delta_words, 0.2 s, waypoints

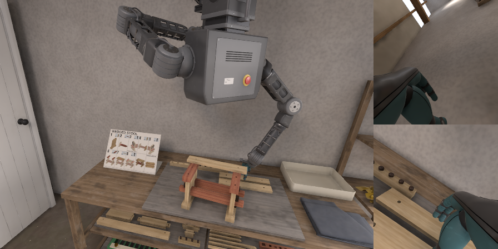R 423 749 1110, -9 100 1, 15 1 99, 67, tips 15 6 124, 24 88 126, 6 88 125, -10 40 66. L 161 -145 1330, 22 0 97, -86 47 20, 22, tips 16 -21 124, 15 -72 125, 7 -43 74, -10 -40 66. Base. Camera 842, 1 34 94, 100 -4 0

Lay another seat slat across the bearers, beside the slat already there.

R right 5 near 15 tipaway 1 cw 2 tipleft 2 open 1t500500500i500501500m500500500r500500499 L up 1 B500500500
